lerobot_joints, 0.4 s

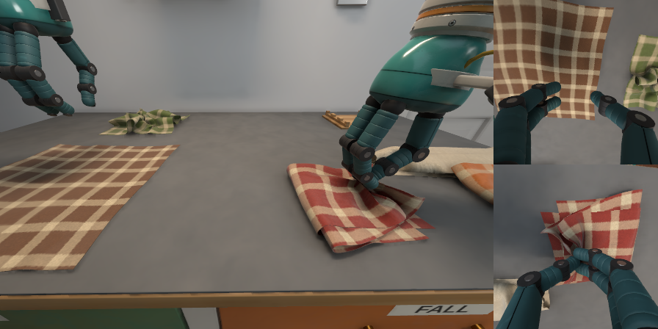R joints 91 74 -71 131 86 -76 -16, 382 -161 208, 0 13 -99, -9 99 13, 0, tips 0 -3 141, 12 5 144, -12 6 144. L joints 101 82 -72 109 -83 87 51, 485 279 283, 0 1 -100, 100 1 0, 40, tips 0 29 145, 12 -28 147, -12 -28 147. Torso joints 405. Base. Head 0 30. Camera 189 0 336, 87 0 -50, 0 -100 0
{"right_j1.pos": 90.9, "right_j2.pos": 73.7, "right_j3.pos": -70.6, "right_j4.pos": 131.4, "right_j5.pos": 86.0, "right_j6.pos": -75.7, "right_j7.pos": -16.4, "right_grip.pos": 0, "right_thumb_x.pos": 0.0, "right_thumb_y.pos": -3.0, "right_thumb_z.pos": 140.9, "right_index_x.pos": 11.5, "right_index_y.pos": 5.0, "right_index_z.pos": 143.6, "right_middle_x.pos": -11.5, "right_middle_y.pos": 5.6, "right_middle_z.pos": 144.2, "left_j1.pos": 101.1, "left_j2.pos": 81.7, "left_j3.pos": -71.8, "left_j4.pos": 109.1, "left_j5.pos": -82.8, "left_j6.pos": 86.7, "left_j7.pos": 51.3, "left_grip.pos": 32, "left_thumb_x.pos": 0.0, "left_thumb_y.pos": 29.1, "left_thumb_z.pos": 145.1, "left_index_x.pos": 11.5, "left_index_y.pos": -28.2, "left_index_z.pos": 146.6, "left_middle_x.pos": -11.5, "left_middle_y.pos": -28.2, "left_middle_z.pos": 146.6, "t1.pos": 405.5, "forward.pos": 0.0, "left.pos": 0.0, "turn_left.pos": 0.0, "pan.pos": 0.0, "tilt.pos": 30.0}

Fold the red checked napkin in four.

{"right_j1.pos": 83.3, "right_j2.pos": 83.6, "right_j3.pos": -66.8, "right_j4.pos": 130.4, "right_j5.pos": 93.5, "right_j6.pos": -62.7, "right_j7.pos": -30.9, "right_grip.pos": 0, "right_thumb_x.pos": 0.0, "right_thumb_y.pos": 11.0, "right_thumb_z.pos": 132.6, "right_index_x.pos": 11.5, "right_index_y.pos": -6.3, "right_index_z.pos": 138.0, "right_middle_x.pos": -11.5, "right_middle_y.pos": -7.7, "right_middle_z.pos": 137.8, "left_j1.pos": 101.1, "left_j2.pos": 81.6, "left_j3.pos": -71.8, "left_j4.pos": 109.1, "left_j5.pos": -82.8, "left_j6.pos": 86.7, "left_j7.pos": 51.3, "left_grip.pos": 32, "left_thumb_x.pos": 0.0, "left_thumb_y.pos": 29.4, "left_thumb_z.pos": 145.1, "left_index_x.pos": 11.5, "left_index_y.pos": -28.1, "left_index_z.pos": 146.4, "left_middle_x.pos": -11.5, "left_middle_y.pos": -28.2, "left_middle_z.pos": 146.4, "t1.pos": 405.5, "forward.pos": 0.0, "left.pos": -0.2, "turn_left.pos": 0.0, "pan.pos": 0.0, "tilt.pos": 30.0}
